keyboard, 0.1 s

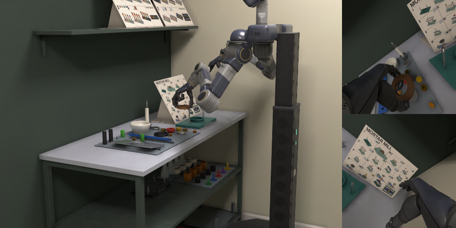R 286 369 3058, 0 100 0, -89 0 46, 96, tips 15 -12 123, 21 106 124, 4 106 125, -13 107 122, -28 104 102. L 68 477 2570, 0 100 0, 93 0 -37, 73, tips 15 -4 124, 24 -92 125, 6 -92 125, -10 -42 56, -22 -41 51. Base. Camera 644, 0 20 98, 100 1 0

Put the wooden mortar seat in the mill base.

L> d7 r6 w21 e2 x15
